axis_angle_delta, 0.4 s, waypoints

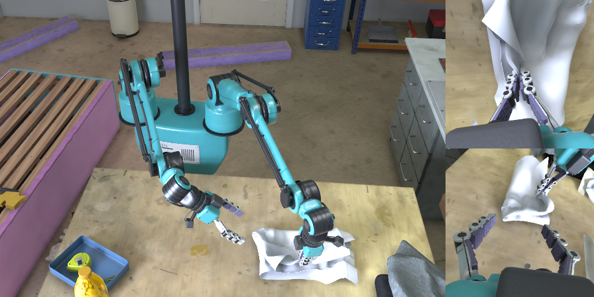R 589 336 117, -15 73 -67, 98 20 0, 100. L 619 540 36, -23 -8 -97, -91 -33 24, 2. Camera 1603 472 1291, -75 -14 -64, -18 98 0

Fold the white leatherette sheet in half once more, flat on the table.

right position: 0.1 5.6 -0.6; rotation: 0.11 -0.11 0.99 2.2; gripper: 7.5
left position: 0.0 0.0 -0.1; rotation: 0.31 -0.88 0.35 0.1; gripper: 0.0
